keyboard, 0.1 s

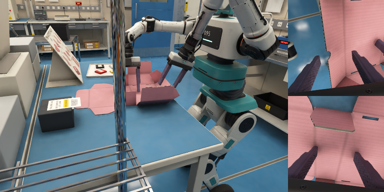R -66 413 886, 8 93 -35, 97 0 23, 89. L 136 392 929, -38 92 8, -90 -35 -28, 78. Base. Camera 431, 1 45 89, 100 -3 0

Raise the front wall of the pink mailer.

L> a5 r3 i1 j1
